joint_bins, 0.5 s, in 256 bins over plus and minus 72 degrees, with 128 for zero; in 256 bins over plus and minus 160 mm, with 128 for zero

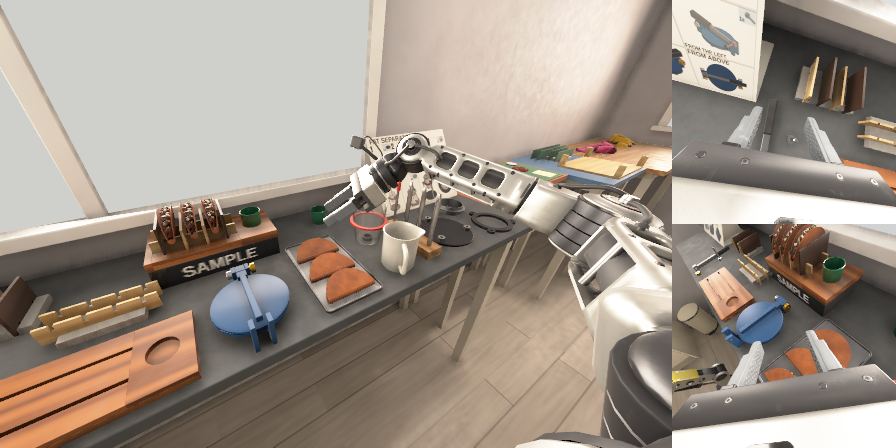R joints 71 70 -61 89 -60 62 -48, 527 -295 197, 42 67 -61, 85 -52 0, 60. L joints 100 58 -103 55 -81 51 -3, 637 503 158, 62 1 -79, 2 -100 1, 59. Torso joints 406. Base. Head -32 30. Camera 115 -48 444, 73 -46 -50, -54 -84 0

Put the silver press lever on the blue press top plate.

128 128 128 128 128 128 128 139 128 127 128 127 128 129 128 138 128 78 128 131 128 128
